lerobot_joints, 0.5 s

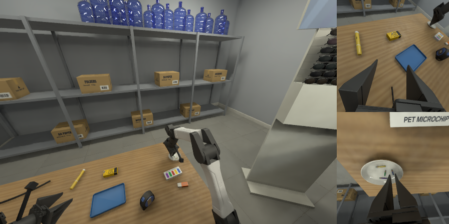R joints 12 35 81 42 87 -8, 515 -201 22, 34 13 -93, -35 94 0, 11. L joints -50 -7 138 51 35 95, 320 356 114, 61 -54 -58, -60 -79 11, 75. Camera -71 -23 677, 87 -22 -43, -25 -97 0
{"right_j1.pos": 11.9, "right_j2.pos": 35.2, "right_j3.pos": 81.3, "right_j4.pos": 42.4, "right_j5.pos": 86.8, "right_j6.pos": -8.3, "right_grip.pos": 15, "left_j1.pos": -50.1, "left_j2.pos": -7.1, "left_j3.pos": 138.4, "left_j4.pos": 50.9, "left_j5.pos": 35.3, "left_j6.pos": 94.9, "left_grip.pos": 100}

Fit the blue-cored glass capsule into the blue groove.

{"right_j1.pos": 11.9, "right_j2.pos": 35.2, "right_j3.pos": 82.2, "right_j4.pos": 41.4, "right_j5.pos": 86.8, "right_j6.pos": -8.3, "right_grip.pos": 6, "left_j1.pos": -50.1, "left_j2.pos": -7.1, "left_j3.pos": 138.4, "left_j4.pos": 50.9, "left_j5.pos": 35.3, "left_j6.pos": 94.9, "left_grip.pos": 100}
